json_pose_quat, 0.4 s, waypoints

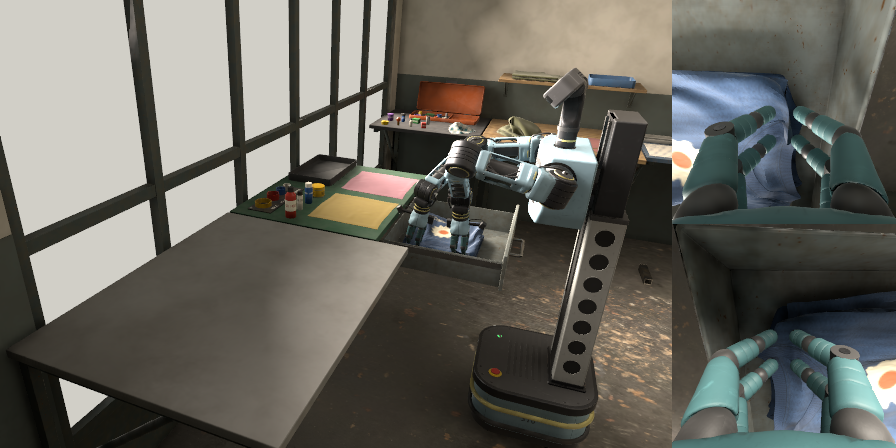R 509 -14 666, 13 -14 -98, -6 -99 13, 12, tips 19 -14 131, 19 13 131, -19 15 130, -19 -15 131. L 336 -4 663, -7 -13 -99, 3 99 -13, 18, tips 18 17 131, 19 -16 131, -19 -17 131, -19 16 131. Base. Camera 199 1776 1512, 30 -86 -40, -94 -34 3
{"right": {"position": [0.509, -0.014, 0.666], "rotation": [0.068, 0.995, -0.024, 0.068], "gripper": 0.012, "thumb": [0.019, -0.014, 0.131], "index": [0.019, 0.013, 0.131], "middle": [-0.019, 0.015, 0.130], "ring": [-0.019, -0.015, 0.131]}, "left": {"position": [0.336, -0.004, 0.663], "rotation": [0.036, -0.015, -0.997, 0.066], "gripper": 0.018, "thumb": [0.018, 0.017, 0.131], "index": [0.019, -0.016, 0.131], "middle": [-0.019, -0.017, 0.131], "ring": [-0.019, 0.016, 0.131]}, "base": [0.000, 0.000, 0.000]}

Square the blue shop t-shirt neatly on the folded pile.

{"right": {"position": [0.509, -0.019, 0.668], "rotation": [0.068, 0.995, -0.024, 0.067], "gripper": 0.024, "thumb": [0.019, -0.020, 0.131], "index": [0.019, 0.019, 0.131], "middle": [-0.019, 0.020, 0.131], "ring": [-0.019, -0.019, 0.131]}, "left": {"position": [0.336, -0.009, 0.666], "gripper": 0.023, "thumb": [0.018, 0.019, 0.131], "index": [0.019, -0.020, 0.131], "middle": [-0.019, -0.020, 0.131], "ring": [-0.019, 0.020, 0.131]}}
